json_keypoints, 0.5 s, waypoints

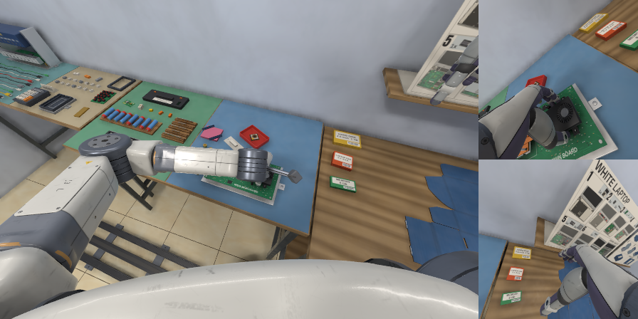R 411 -450 366, 0 0 -100, 62 -79 0, 96, tips 15 -12 123, 21 106 124, 4 106 125, -13 107 122, -28 104 102. L 431 -114 41, -1 -1 -100, -91 42 0, 54, tips 13 -11 124, 24 -79 125, 6 -80 125, -10 -43 56, -22 -41 51. Base. Head -5 54. Camera 123 -7 564, 59 -5 -81, -9 -100 0
{"right": {"points": [410.4, -450.2, 486.3, 374.7, -404.4, 366.4, 446.4, -495.6, 366.3], "thumb": [15.0, -12.0, 123.1], "index": [21.1, 105.6, 124.2], "middle": [4.0, 106.3, 125.3], "ring": [-12.5, 106.7, 121.6], "little": [-28.1, 104.4, 102.2]}, "left": {"points": [431.9, -112.4, 160.9, 397.4, -98.3, 41.0, 464.4, -128.9, 40.8], "thumb": [13.3, -10.8, 123.8], "index": [23.5, -79.2, 125.2], "middle": [6.1, -79.8, 124.6], "ring": [-10.1, -42.7, 56.0], "little": [-21.8, -41.5, 50.7]}, "base": [0.0, 0.0, 0.000], "head": [-0.089, 0.941]}

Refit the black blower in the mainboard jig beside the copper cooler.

{"right": {"points": [410.0, -450.0, 486.2, 374.3, -404.2, 366.2, 446.0, -495.4, 366.1]}, "left": {"points": [431.9, -112.4, 163.2, 404.3, -101.5, 43.3, 457.5, -125.8, 43.1], "thumb": [17.8, -48.8, 114.8], "index": [21.8, -58.6, 121.3], "middle": [6.1, -61.1, 120.0], "ring": [-10.6, -42.2, 56.5], "little": [-21.4, -41.5, 50.7]}}
